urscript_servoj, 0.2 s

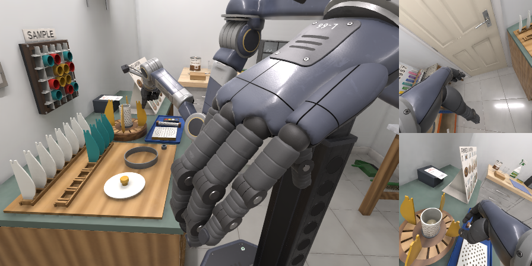R joints -10 28 62 105 -49 -77 50, 344 -549 143, 21 -17 -96, -35 -93 9, 6, tips 15 31 124, 15 62 125, 6 43 73, -10 41 66, -22 40 59. L joints 86 79 -49 127 83 -99 33, 361 312 358, 0 0 -100, -100 0 0, 96, tips 15 12 123, 21 -106 124, 4 -106 125, -13 -107 122, -28 -104 102. Torso joints 652. Base. Camera 461 433 485, -34 -83 -44, -93 35 5
servoj([-0.1784, 0.4865, 1.0857, 1.8290, -0.8582, -1.3457, 0.8812]) # right
rq_move(239) # right
set_thumb([0.015, 0.031, 0.124]) # right
set_index([0.015, 0.062, 0.125]) # right
set_middle([0.006, 0.043, 0.073]) # right
set_ring([-0.010, 0.041, 0.066]) # right
set_little([-0.022, 0.040, 0.059]) # right
servoj([1.5065, 1.3859, -0.8593, 2.2160, 1.4538, -1.7238, 0.5712]) # left
rq_move(0) # left
set_thumb([0.015, 0.012, 0.123]) # left
set_index([0.021, -0.106, 0.124]) # left
set_middle([0.004, -0.106, 0.125]) # left
set_ring([-0.013, -0.107, 0.122]) # left
set_little([-0.028, -0.104, 0.102]) # left
set_torso([0.652])
set_base([0.000, 0.000, 0.0000])

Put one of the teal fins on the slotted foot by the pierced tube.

servoj([-0.1546, 0.5220, 1.0649, 1.9176, -0.8646, -1.4161, 0.7853]) # right
rq_move(238) # right
set_middle([0.006, 0.043, 0.074]) # right
set_ring([-0.010, 0.040, 0.066]) # right
set_little([-0.021, 0.039, 0.060]) # right
servoj([1.5058, 1.3859, -0.8602, 2.2155, 1.4529, -1.7234, 0.5713]) # left
set_base([0.000, 0.000, 0.0002])
